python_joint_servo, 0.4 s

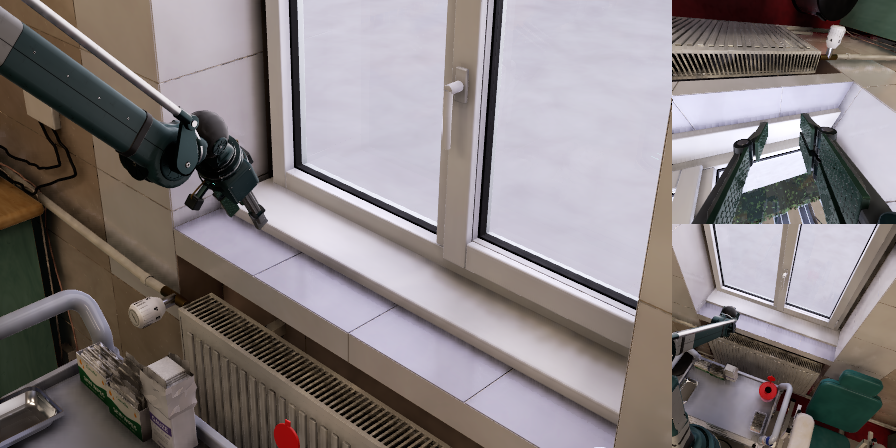R joints -5 18 135 17 57 1, 846 154 1195, 51 30 -80, -8 95 30, 54. Torso joints 316. Camera -235 -1253 2148, 60 64 -49, 72 -69 -1
arm.servo_j([-0.095, 0.309, 2.365, 0.302, 1.002, 0.009])
arm.gripper.move(0.054)
torso.move(0.316)

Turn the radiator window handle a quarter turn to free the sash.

arm.servo_j([-0.039, 0.237, 2.272, 0.220, 0.874, -0.032])
